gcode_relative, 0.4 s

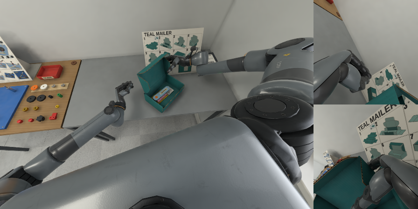R 580 -244 975, -14 94 -30, 97 7 -23, 96, tips 17 -13 122, 29 105 124, 6 107 125, -18 107 121. L 529 -7 963, 47 -88 8, -87 -45 22, 0, tips 16 -43 120, 24 -49 124, 6 -48 123, -13 -47 119. Base. Head -20 63. Camera 110 -22 1458, 43 -16 -89, -34 -94 0

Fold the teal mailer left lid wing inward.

T1 G91 G1 X9.2 Y-22.5 Z-0.3
T2 G91 G1 X0.0 Y0.0 Z0.0 A0.0 B0.0 C0.0 S0.4
